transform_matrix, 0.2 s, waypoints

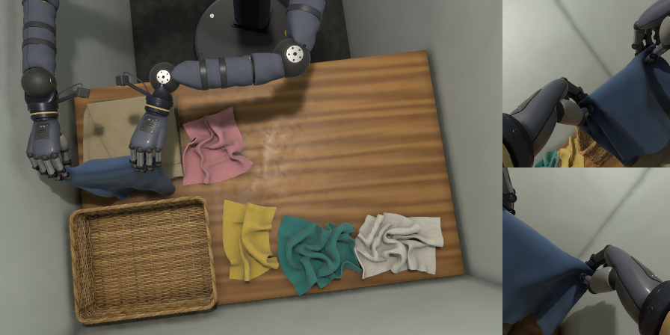R 790 -284 242, 62 21 -75, 71 24 66, 1, tips 18 45 121, 19 62 125, 4 60 126, -12 55 122, -28 55 109. L 728 -100 245, 66 -4 -75, -75 4 -66, 0, tips 20 -46 121, 21 -63 127, 4 -58 125, -12 -52 122, -28 -53 109. Base. Camera 765 191 1169, -9 -2 -100, -22 98 0
right matrix: -0.324 0.714 0.621 0.790 0.946 0.245 0.213 -0.284 0.000 0.656 -0.754 0.242; gripper: 0.001; thumb: 0.018 0.045 0.121; index: 0.019 0.062 0.125; middle: 0.004 0.060 0.126; ring: -0.012 0.055 0.122; little: -0.028 0.055 0.109
left matrix: -0.057 -0.750 0.659 0.728 -0.998 0.043 -0.037 -0.100 0.000 -0.660 -0.752 0.245; gripper: 0.000; thumb: 0.020 -0.046 0.121; index: 0.021 -0.063 0.127; middle: 0.004 -0.058 0.125; ring: -0.012 -0.052 0.122; little: -0.028 -0.053 0.109
base: 0.000 0.000 0.000

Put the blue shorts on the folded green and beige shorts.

right matrix: -0.323 0.696 0.642 0.765 0.946 0.234 0.222 -0.298 0.004 0.679 -0.734 0.208; gripper: 0.000; thumb: 0.021 0.079 0.100; index: 0.020 0.036 0.114; middle: 0.005 0.046 0.120; ring: -0.012 0.054 0.121; little: -0.028 0.056 0.109
left matrix: -0.057 -0.733 0.678 0.700 -0.998 0.041 -0.040 -0.104 0.001 -0.679 -0.734 0.209; thumb: 0.022 -0.079 0.100; index: 0.019 -0.032 0.113; middle: 0.005 -0.044 0.118; ring: -0.013 -0.052 0.121; little: -0.027 -0.053 0.109
